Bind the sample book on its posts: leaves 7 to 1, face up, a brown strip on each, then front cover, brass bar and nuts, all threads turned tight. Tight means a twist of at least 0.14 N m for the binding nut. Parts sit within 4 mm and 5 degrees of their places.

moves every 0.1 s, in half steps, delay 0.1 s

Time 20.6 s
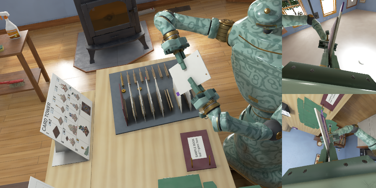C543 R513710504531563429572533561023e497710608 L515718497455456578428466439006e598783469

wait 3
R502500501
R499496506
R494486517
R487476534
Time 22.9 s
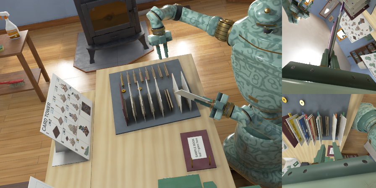C543 R488747576506596473594504535024e513726650 L518747494410477537457560433006e628800469

R470572599528518503500 L507556486547492474500e516534587
R473576601528518503497 L505558485550494476500e517526576
R480576600523516503500 L505558485552496477500
R492574595517512502500 L507560486552498477500
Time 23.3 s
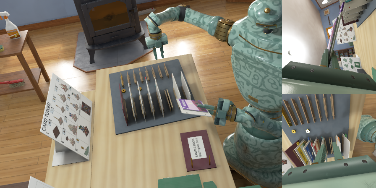C543 R481765600501600494598500521021e523734660 L520761490404485523478590463006e633809490

R503572587511506501500e554536534 L508560488553498475500
R512568578506502501500e556546531 L508562488550500476500
R518564570e562544532 L505566489545502478500
R520562566e560542524 L505564491537502481500
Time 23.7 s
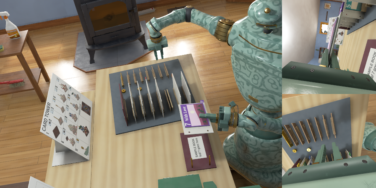C543 R481778617501600500599499516021e532741665 L521772488402494518493600496006e636810497

R521558565 L505558494525500486500
R520552557 L504546497514500489500
R517542547 L503530499
R510528530 L500518500
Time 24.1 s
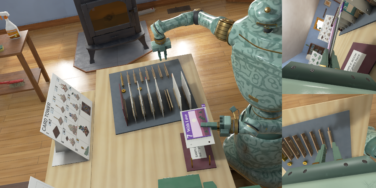C543 R486792632501600500599500516021e547751670 L522785486402503518506598517006e640810499

R504514513 L500508500
hold
hold
R500512500
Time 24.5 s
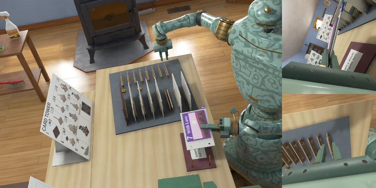C543 R486794635500600500599500516021e549753670 L522787486402503518506598517006e640810499

R498528499 L500502500502500501500
R497544496499502502500e504528493
R497556496e508534493
R499552497e505524494
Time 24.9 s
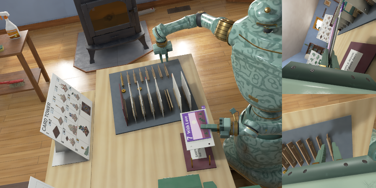C543 R486801634500600500599500515021e549757669 L522787486402503518506598518006e640811499

R501538498e505516496
R502520501e505514496 L502500501
R502510501e503504499
hold
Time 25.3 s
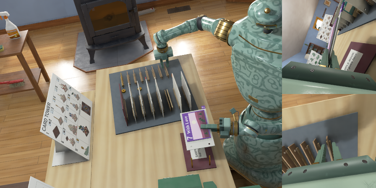C543 R486808634500600500599500515021e550760668 L522787486402502518506598518006e640811499

hold
hold
R500500500500500500479
hold
hold
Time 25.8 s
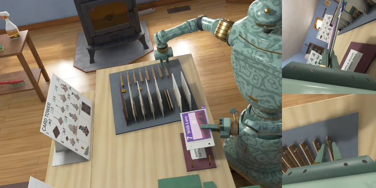C543 R486808634500600500599500515003e550760668 L522787486402502518506598518006e640811499

hold
hold
hold
R502490501
R500472500
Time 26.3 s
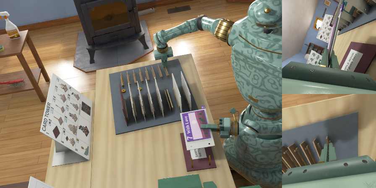C543 R486808634500600500599500515003e550760668 L522787486402502518506598518006e640811499

R500444500e490472506
R499420497e485460508
R492404480e467450503
R484398461e448438496
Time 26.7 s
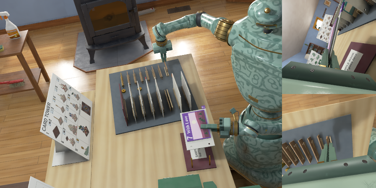C543 R485790632499600500599501515003e546751670 L522787486402502518506598518006e640811499

R473400434e426434482
R468410412
R476434393498500499500
R491460385
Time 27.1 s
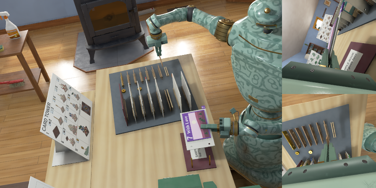C543 R480772617500600500599500515003e533740666 L522787486402502518506598518006e640811499

R512482380497500501500
R530496379496498500500
R539502379
R543504380496500500500
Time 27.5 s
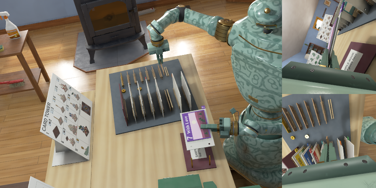C543 R485769588500600499599500516003e515730652 L522787486402502518506598518006e640811499

R546504380496500500500e442468432
R545502381e445462423
R546502380496498500500
R546504380
